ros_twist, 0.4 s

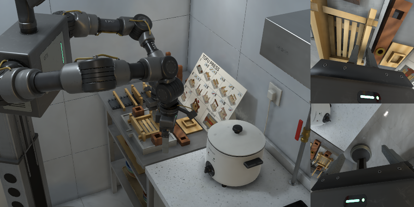R 617 -177 373, 0 0 -100, 0 -100 0, 110. L 481 334 78, 0 0 -100, 81 59 0, 22. Base. Camera 791 -1318 1316, -16 81 -56, 98 19 0

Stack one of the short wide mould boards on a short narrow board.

right_twist: {linear: {x: 0.000, y: 0.000, z: 0.000}, angular: {x: 0.00, y: 0.00, z: 0.00}}
right_gripper: {position: 0.110}
left_twist: {linear: {x: -0.077, y: 0.119, z: 0.076}, angular: {x: 0.10, y: 0.07, z: -0.01}}
left_gripper: {position: 0.022}
cmd_vel: {linear: {x: 0.000, y: 0.000}, angular: {z: 0.000}}
